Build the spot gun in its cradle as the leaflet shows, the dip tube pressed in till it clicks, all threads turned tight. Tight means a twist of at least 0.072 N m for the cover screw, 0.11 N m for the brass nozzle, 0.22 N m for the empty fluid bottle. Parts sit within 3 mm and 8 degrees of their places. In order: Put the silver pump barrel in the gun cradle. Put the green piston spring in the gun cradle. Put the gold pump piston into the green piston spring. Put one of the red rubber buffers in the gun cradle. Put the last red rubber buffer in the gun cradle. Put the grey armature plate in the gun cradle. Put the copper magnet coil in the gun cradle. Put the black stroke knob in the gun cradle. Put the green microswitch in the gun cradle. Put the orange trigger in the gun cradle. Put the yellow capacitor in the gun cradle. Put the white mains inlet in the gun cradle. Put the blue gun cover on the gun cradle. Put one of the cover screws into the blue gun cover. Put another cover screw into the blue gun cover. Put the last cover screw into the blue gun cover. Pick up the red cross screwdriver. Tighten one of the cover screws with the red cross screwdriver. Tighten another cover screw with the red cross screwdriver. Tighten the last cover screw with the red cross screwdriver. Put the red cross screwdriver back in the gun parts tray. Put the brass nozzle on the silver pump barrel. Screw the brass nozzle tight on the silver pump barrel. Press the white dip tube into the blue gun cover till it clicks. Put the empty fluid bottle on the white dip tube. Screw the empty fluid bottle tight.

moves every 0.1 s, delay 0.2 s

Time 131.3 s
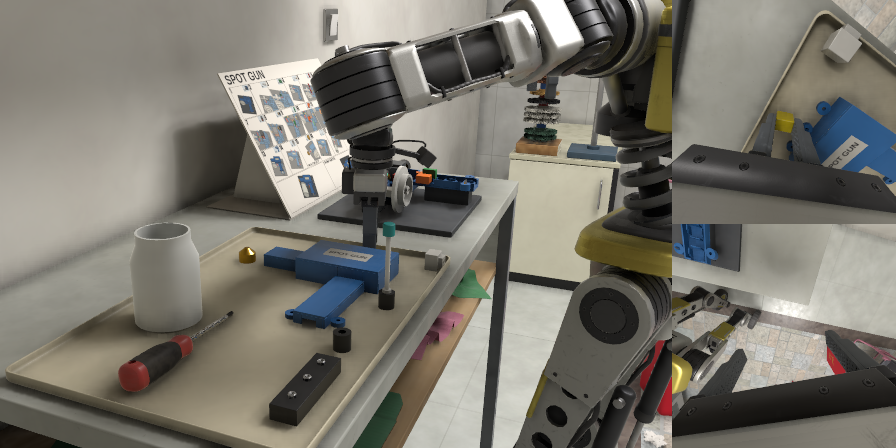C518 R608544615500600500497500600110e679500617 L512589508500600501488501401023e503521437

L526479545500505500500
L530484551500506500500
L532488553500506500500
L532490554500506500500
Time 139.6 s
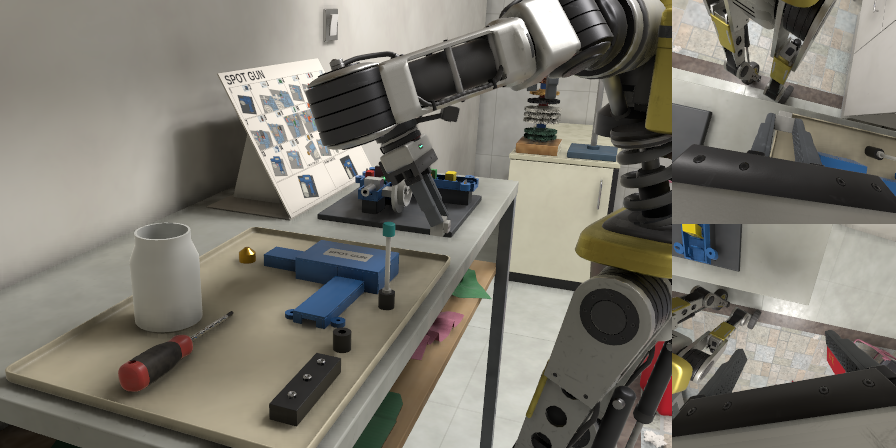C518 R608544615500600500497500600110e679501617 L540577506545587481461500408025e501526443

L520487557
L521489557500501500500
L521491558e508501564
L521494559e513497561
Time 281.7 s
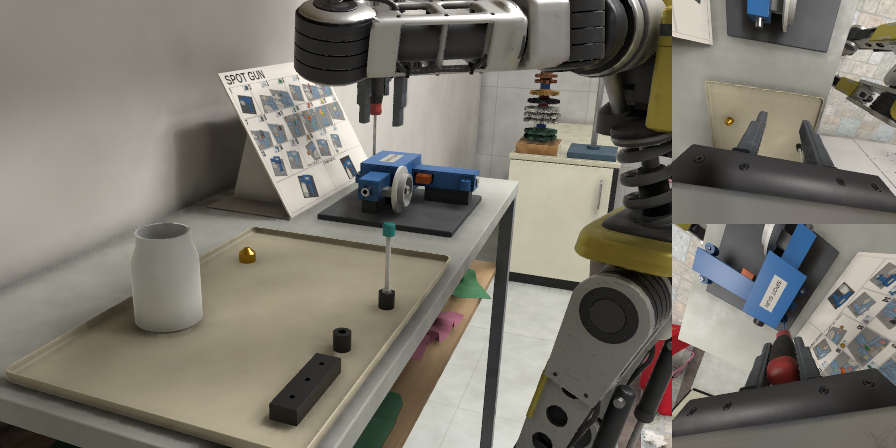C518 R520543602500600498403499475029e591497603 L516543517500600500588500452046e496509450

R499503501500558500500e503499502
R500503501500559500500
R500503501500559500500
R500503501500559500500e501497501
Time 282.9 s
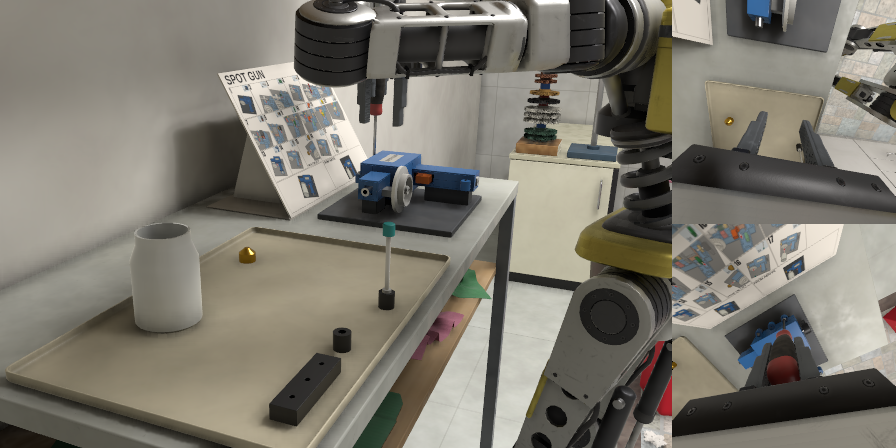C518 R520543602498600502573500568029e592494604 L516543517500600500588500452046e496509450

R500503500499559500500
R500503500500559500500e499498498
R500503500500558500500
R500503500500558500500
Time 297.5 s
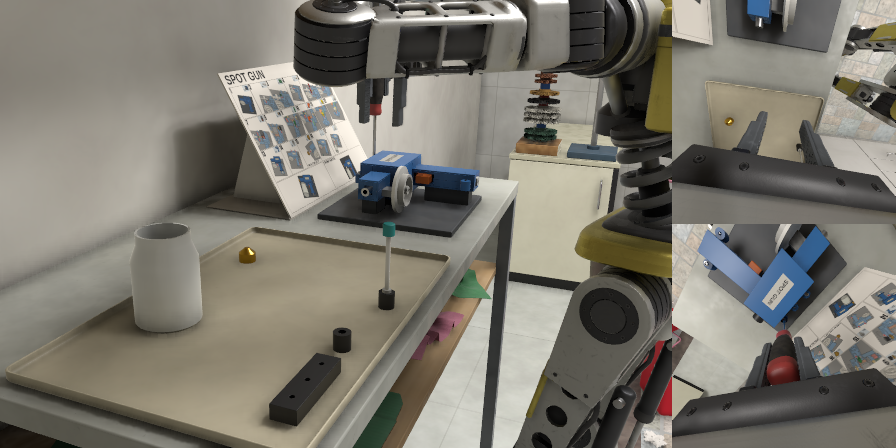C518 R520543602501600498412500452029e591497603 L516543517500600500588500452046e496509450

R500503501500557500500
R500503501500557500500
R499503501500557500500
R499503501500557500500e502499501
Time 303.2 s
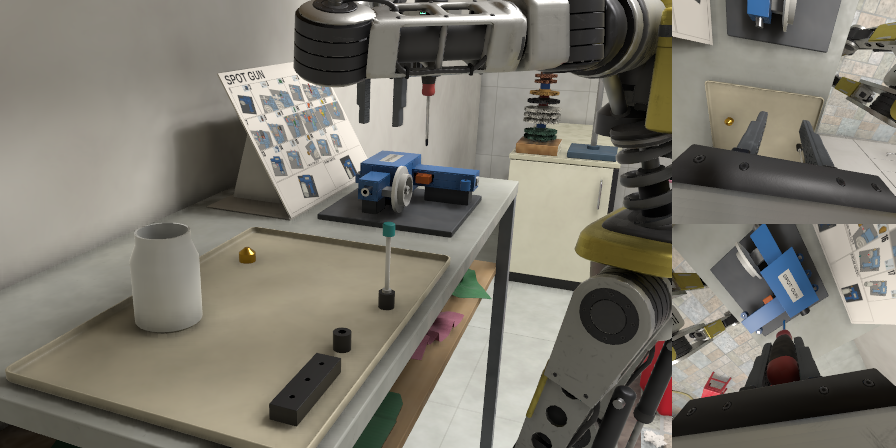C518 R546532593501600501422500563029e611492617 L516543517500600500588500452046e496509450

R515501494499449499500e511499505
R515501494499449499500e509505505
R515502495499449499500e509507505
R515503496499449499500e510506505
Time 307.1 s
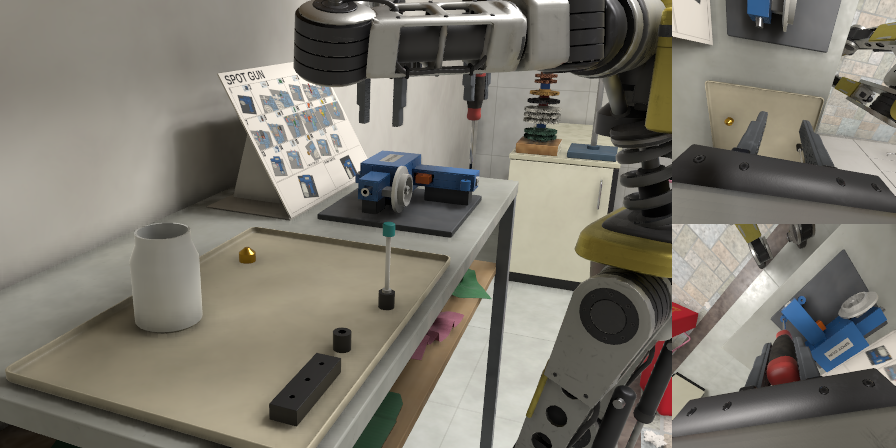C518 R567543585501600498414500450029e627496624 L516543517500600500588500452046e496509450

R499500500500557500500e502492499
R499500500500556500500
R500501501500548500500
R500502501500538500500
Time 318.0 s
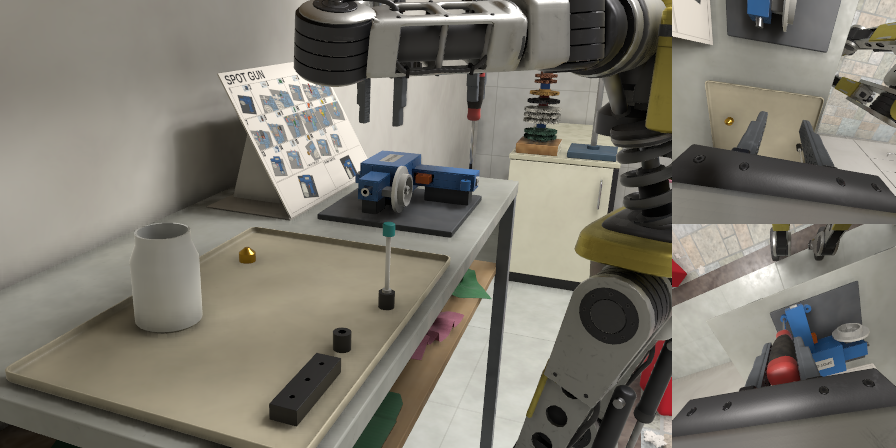C518 R567543585502600499442500419029e626500624 L516543517500600500588500452046e496509450

R500503500500559500500
R500503500500559500500
R500503501500559500500
R500503501500559500500e503494500
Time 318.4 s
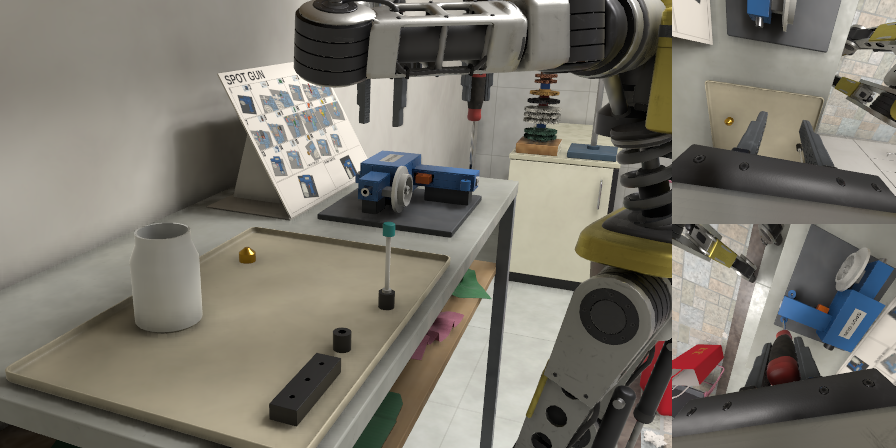C518 R567543585500600498402500481029e627498624 L516543517500600500588500452046e496509450

R500503500500559500500
R500503500500559500500
R500503500499559500500e503494500
R500503501499559500500
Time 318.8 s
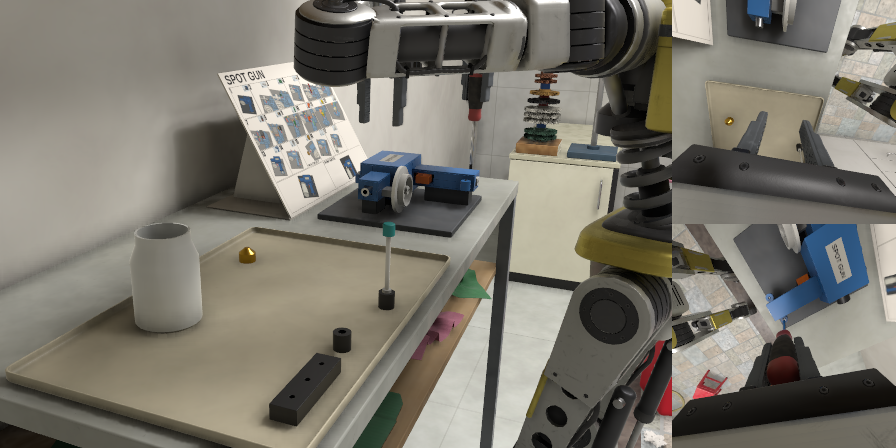C518 R567543585498600499430500572029e628496624 L516543517500600500588500452046e496509450

R500503500500558500500
R500503500500559500500
R500503500500559500500e500493499
R500503500499559500500
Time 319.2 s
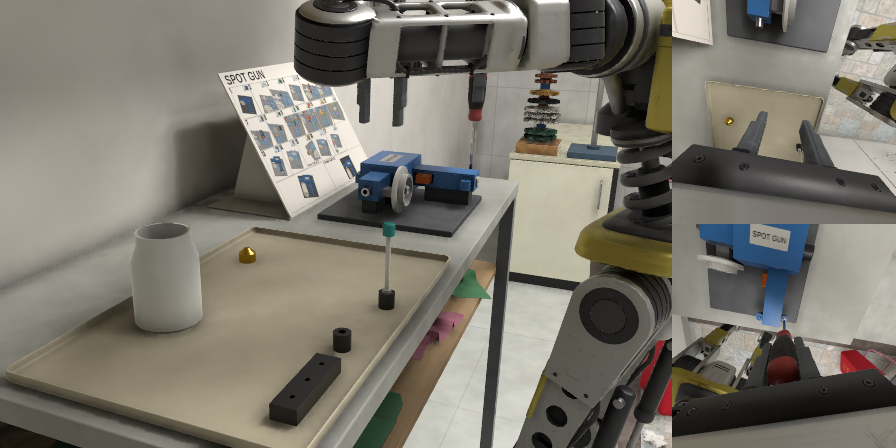C518 R567543585498600500511500599029e629493623 L516543517500600500588500452046e496509450

R500503500500559500500
R500503500500559500500
R500503500499559500500e500493498
R500503500499559501500
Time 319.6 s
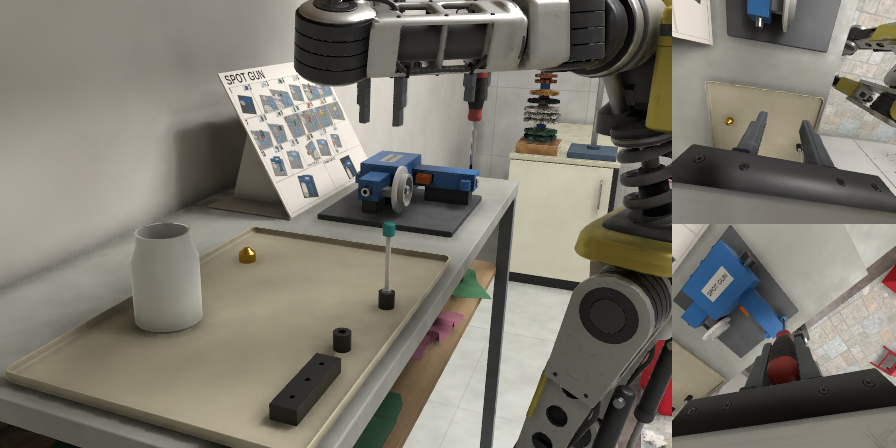C518 R567543585499600502584500554029e628491623 L516543517500600500588500452046e496509450

R500503500500559501500
R500503500500555500500
R500503500500534500500
R500503500500512501500
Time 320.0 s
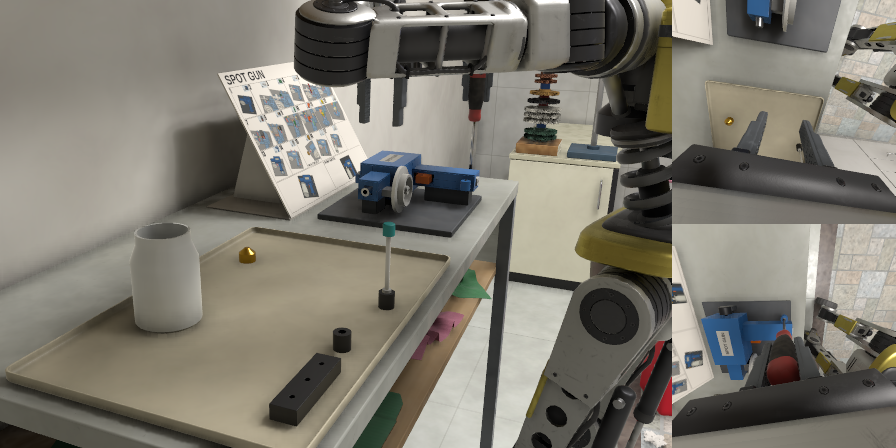C518 R567543585500600502595500469029e628488622 L516543517500600500588500452046e496509450

Re502497500
hold
hold
R499498501
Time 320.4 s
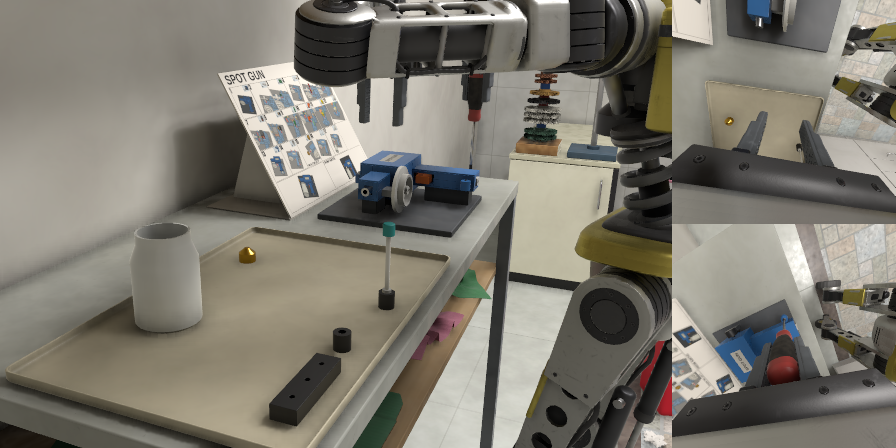C518 R567543585501600502582500442029e628486622 L516543517500600500588500452046e496509450

R500494501500497500500
R500493500500476500500
R500496500500453500500
R500499500500443500500
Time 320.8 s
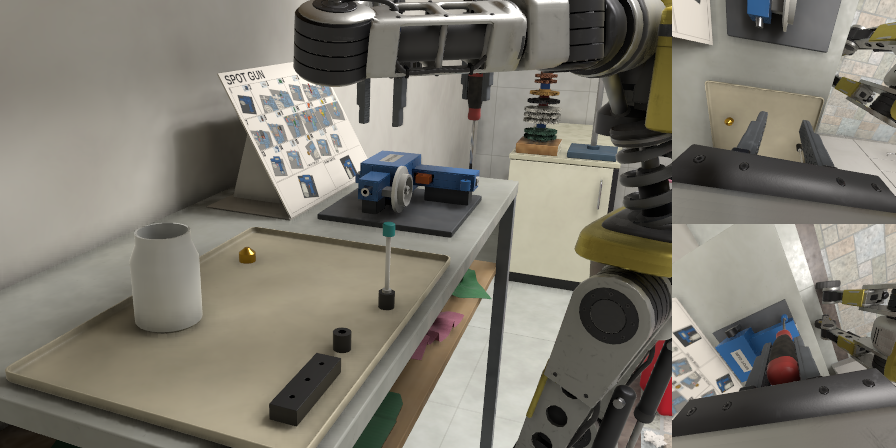C518 R567542585501600502583500444029e628486622 L516543517500600500588500452046e496509450

R499500500500442500500e501506502
R500500500500442500500
R500500500500442500500
R500500500500441500500
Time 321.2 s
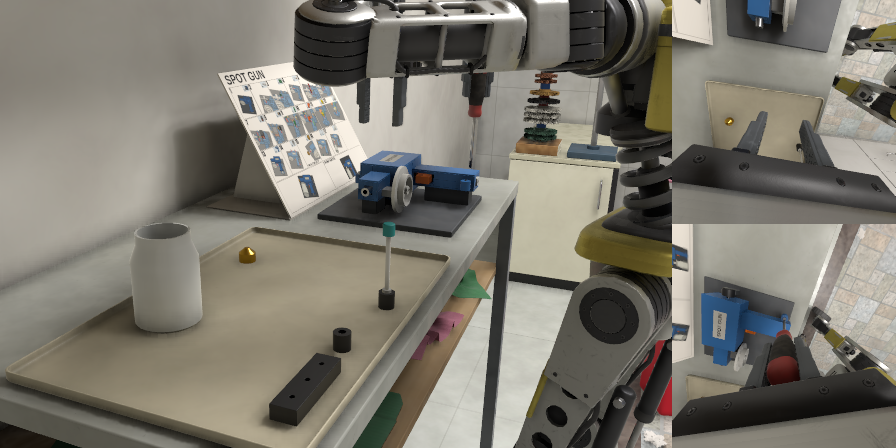C518 R567541585499600502598500520029e628489622 L516543517500600500588500452046e496509450

R500500499501441500500e500505501
R500500499501442500500
R500500500500442500500
R500500500500441500500e500506501
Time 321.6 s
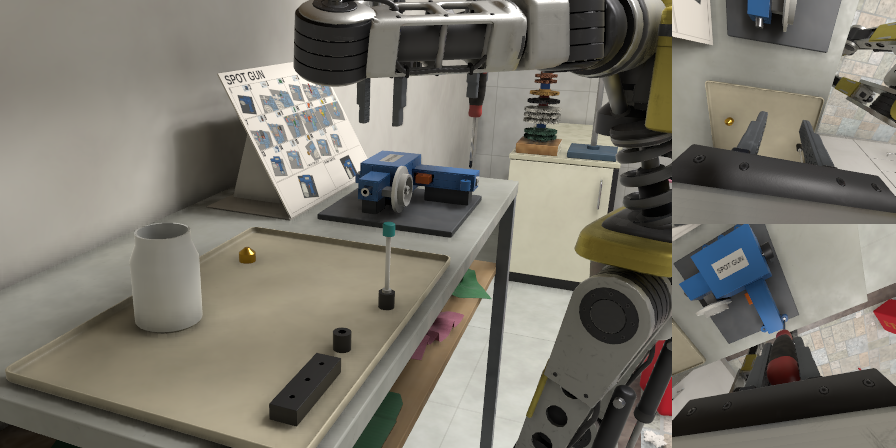C518 R567541585498600501546500589029e629492623 L516543517500600500588500452046e496509450

R500500500501441500500
R500500500501441500500
R500500500500441500500
R500500500500442500500e498505500
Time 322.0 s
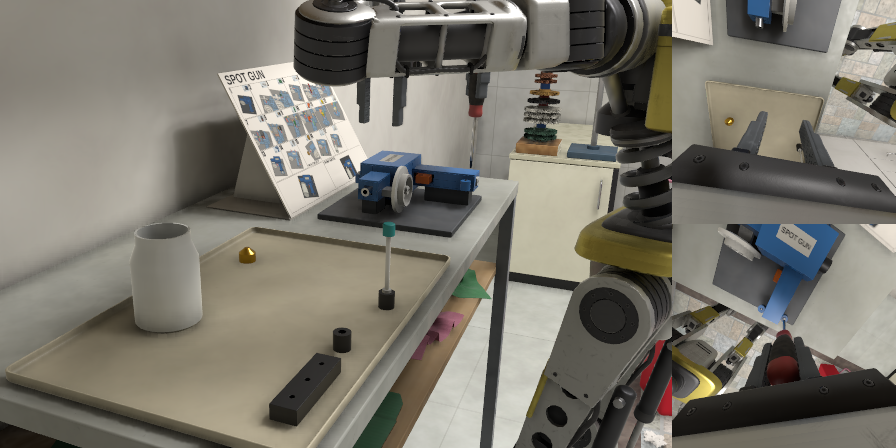C518 R567541585498600499460500592029e629495624 L516543517500600500588500452046e496509450

R500500500500442500500
R500500499501441500500
R500500500501441500500e496502499
R500500500500441500500
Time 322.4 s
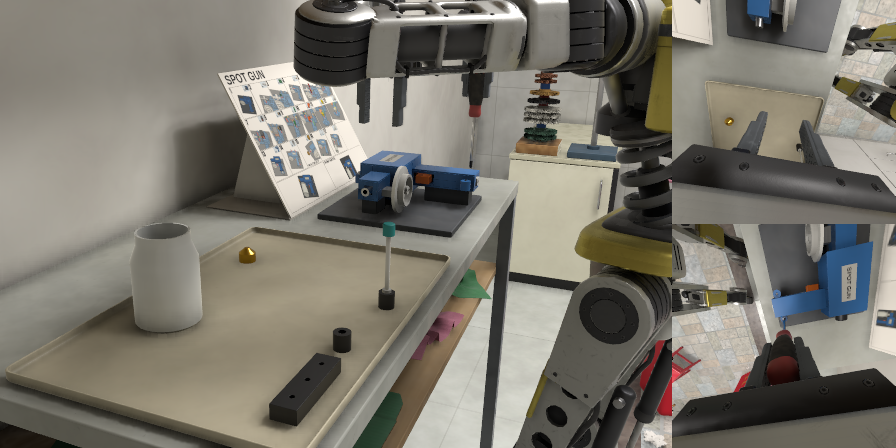C518 R567541585499600498404500527029e628498624 L516543517500600500588500452046e496509450

R500500500500442500500
R500501500500442500500
R500502500500446500500e499502500
R500505500500469500500
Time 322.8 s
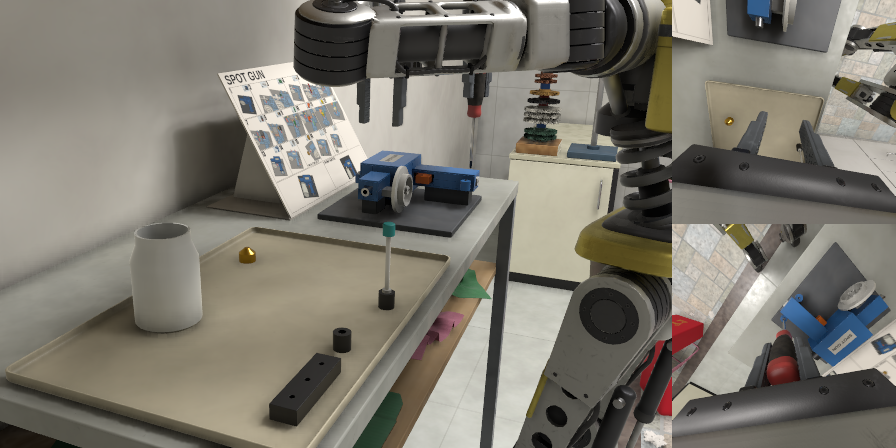C518 R567541585501600498419500441029e626500624 L516543517500600500588500452046e496509450

R500506500500497500500
R500505500500526500500
R500503500500548500500
R500503500500557500500
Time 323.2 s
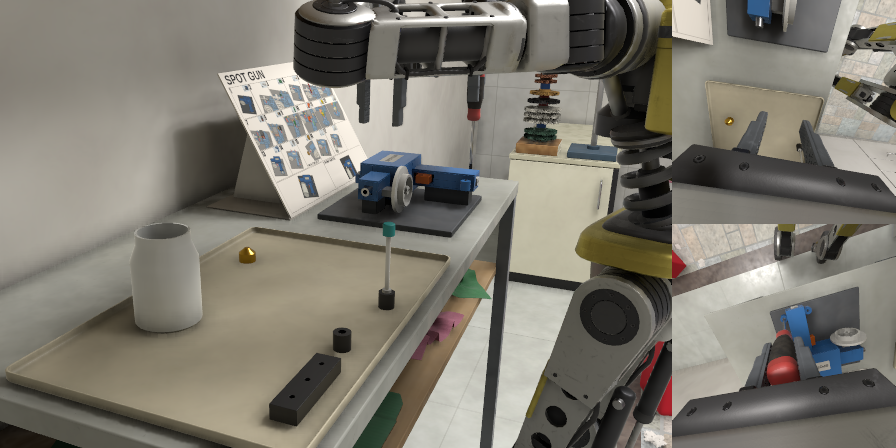C518 R567543585502600499454500411029e626501624 L516543517500600500588500452046e496509450

R500503500500558500500
R500503500500558500500e504496501
R500503500500559500500
R500503500500559500500
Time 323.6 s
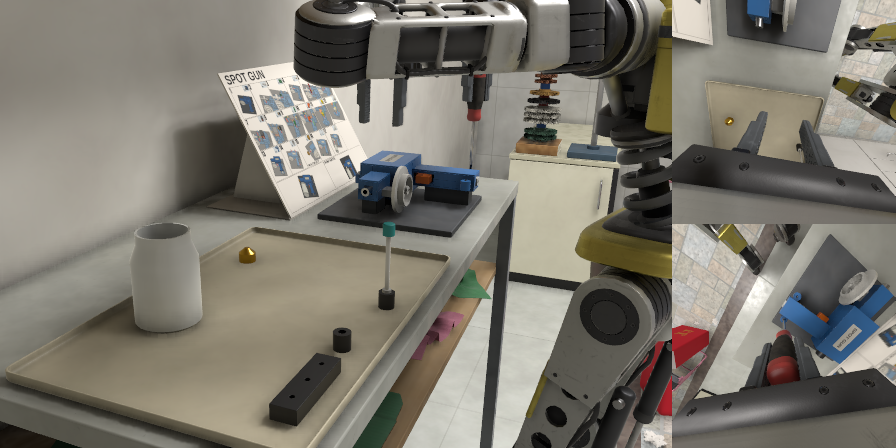C518 R567543585501600498405500470029e627501624 L516543517500600500588500452046e496509450

R500503501499559500500e503496500
R500503501499559500500
R500503500500559500500
R500503500500559500500e502495500
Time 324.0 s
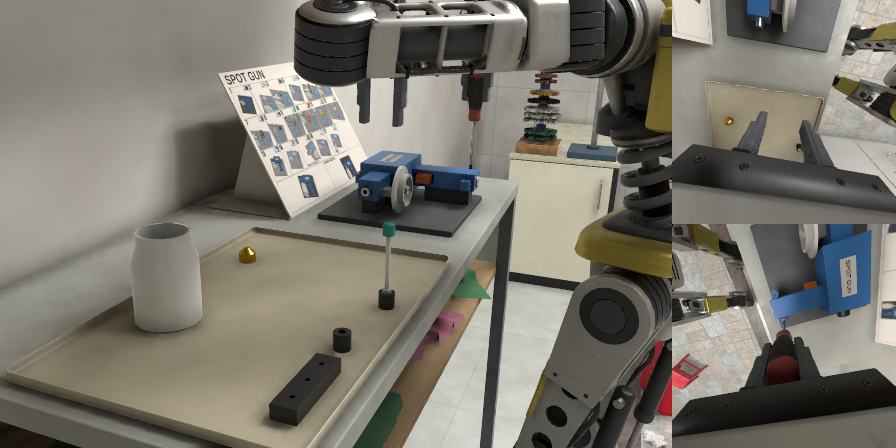C518 R567543585499600499411500545029e628498624 L516543517500600500588500452046e496509450

R500503500500559500500
R500503500499559500500
R500503500499559500500e500494499
R500503500500559500500
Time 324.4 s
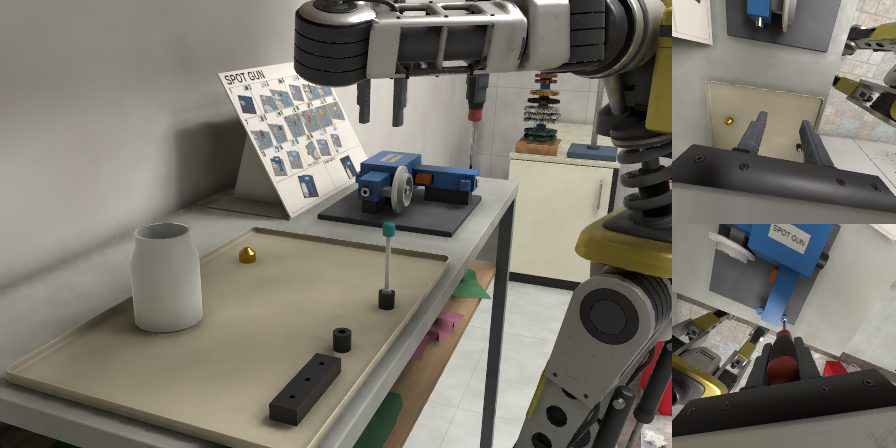C518 R567543585498600500489500599029e628496624 L516543517500600500588500452046e496509450

R500503500500558500500
R500503500500558500500
R500503500499559501500e501494499
R500503500500559501500
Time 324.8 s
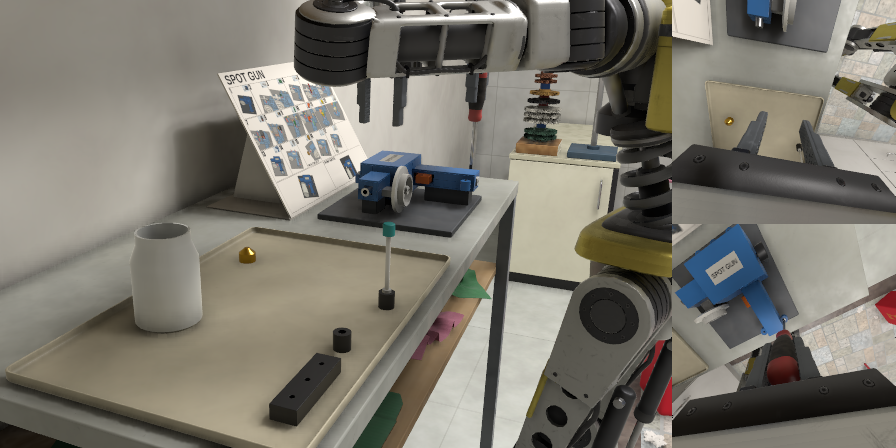C518 R567543585499600502570500572029e628493623 L516543517500600500588500452046e496509450

R500503500500559500500
R500503500499559500500
R500503501499555501500e501493498
R500503500500535501500
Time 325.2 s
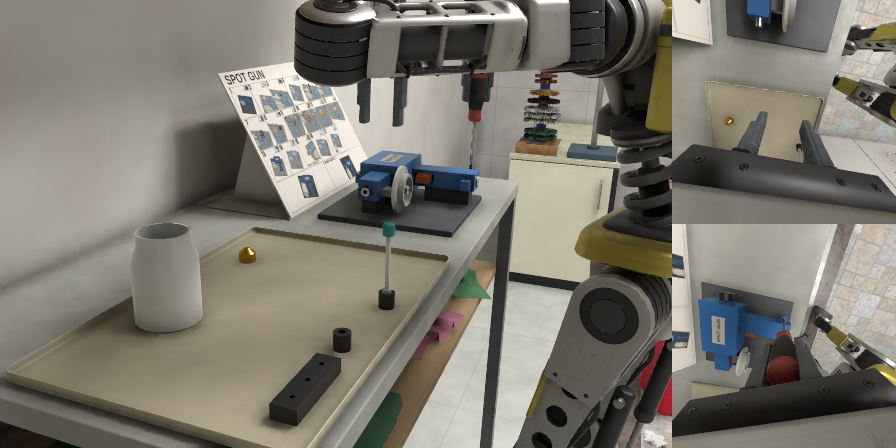C518 R567543585500600502600500491029e628491623 L516543517500600500588500452046e496509450

R500503500500513500500
hold
hold
R500498500
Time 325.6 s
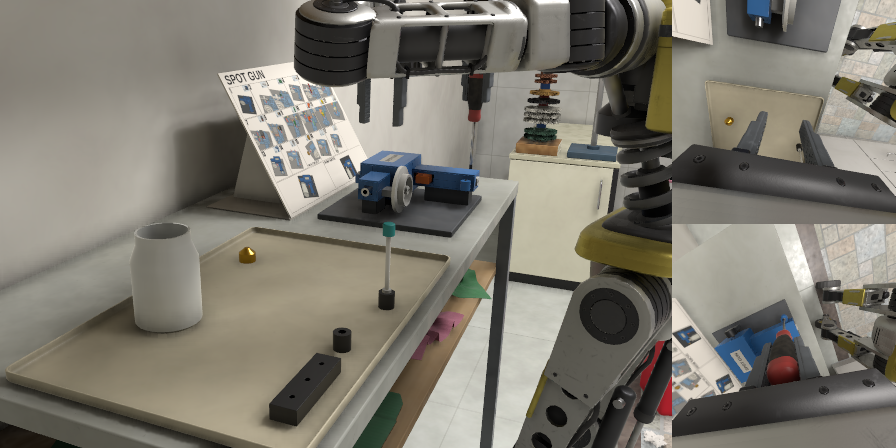C518 R567543585501600502582500442029e628488622 L516543517500600500588500452046e496509450

R500494500500496500500
R500493500500475500500
R500496500500453500500
R500499500500444500500
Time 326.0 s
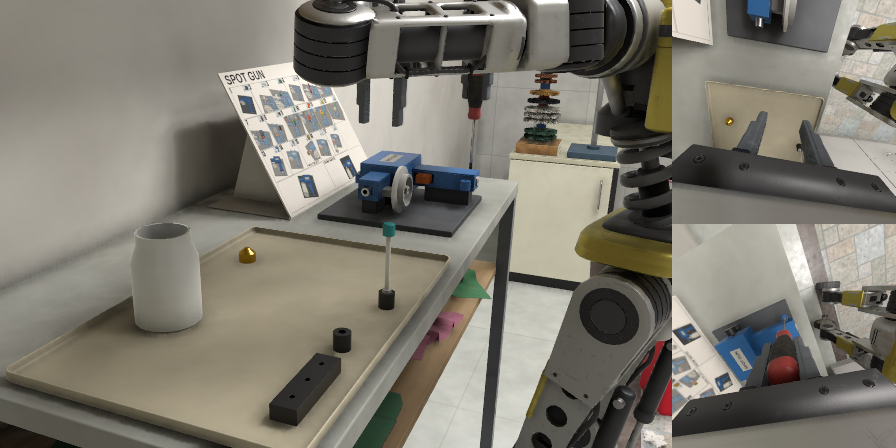C518 R567542585501600502586500449029e628488622 L516543517500600500588500452046e496509450

R499500500500442500500e501506502
R500500500500442500500
R500500500500442500500
R500500500500441500500e502506502
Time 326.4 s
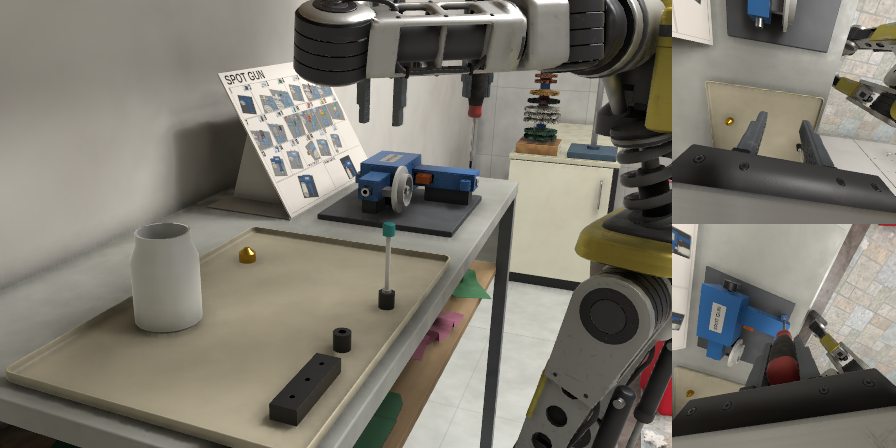C518 R567541585499600502595500531029e628491623 L516543517500600500588500452046e496509450

R500500500500441500500
R499500500501442500500
R500500500501442500500
R500500499500441500500e499504500
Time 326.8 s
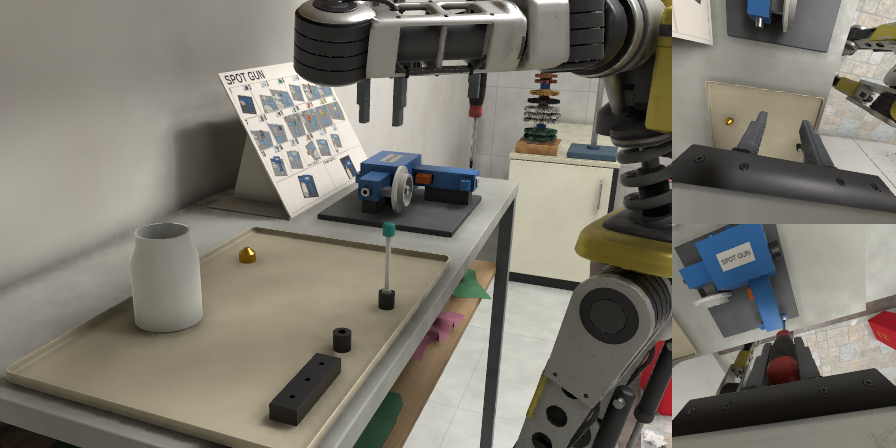C518 R567541585498600500536500593029e628494623 L516543517500600500588500452046e496509450

R500500499500441500500
R500500500500441500500
R500500500500442500500
R500500500500442500500e498504500
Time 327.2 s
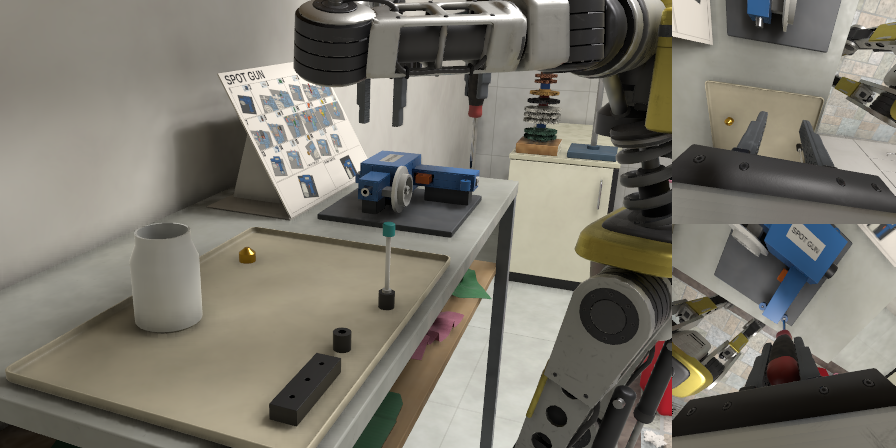C518 R567541585498600499450500587029e628497624 L516543517500600500588500452046e496509450

R500500500501441500500
R500500500501441500500
R500500500500441500500
R500500500500442500500e499502500
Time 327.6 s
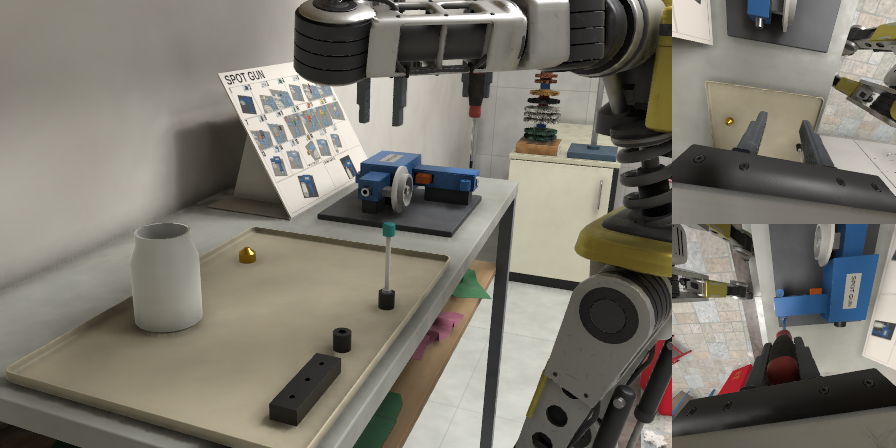C518 R567541585500600498401500515029e627499624 L516543517500600500588500452046e496509450

R501500500500442500500
R500500500500441500500
R500502500500446500500
R500505500500469500500
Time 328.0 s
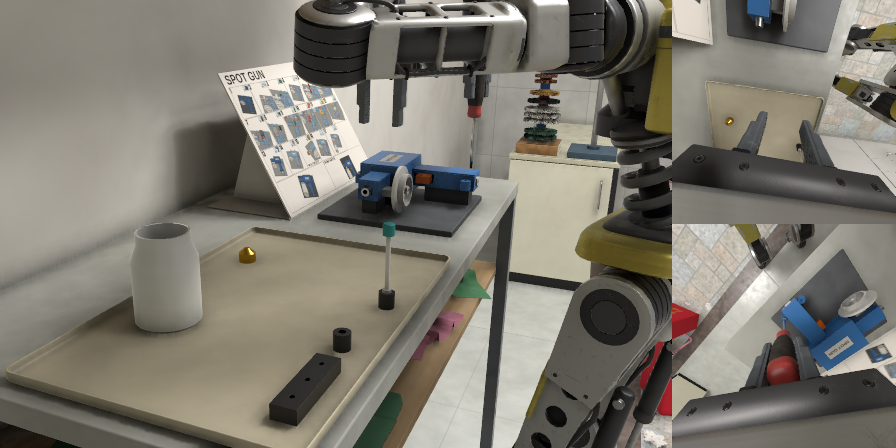C518 R567541585501600499426500433029e626501624 L516543517500600500588500452046e496509450

R500506500500497501500
R500505500500526500500e503498501
R500503500500548500500e504494501
R500503500500557500500
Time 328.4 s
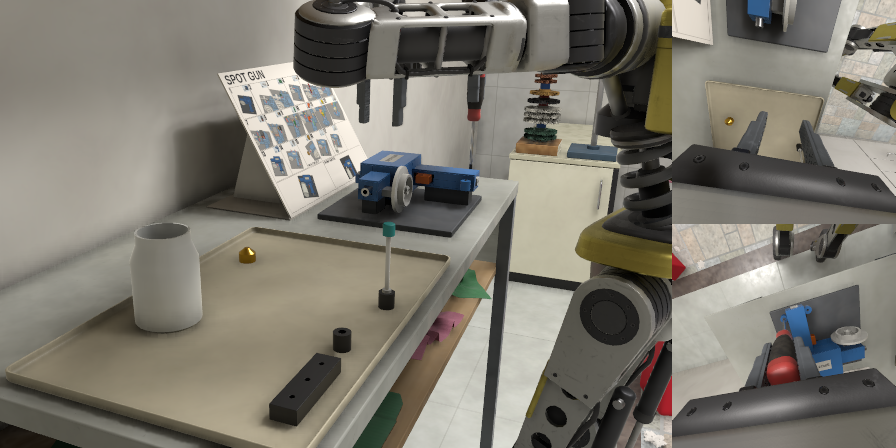C518 R567543585501600499449500414029e625504624 L516543517500600500588500452046e496509450

R500503500500558500500
R500503500500558500500
R500503500500558500500
R500503501499559500500e505495501
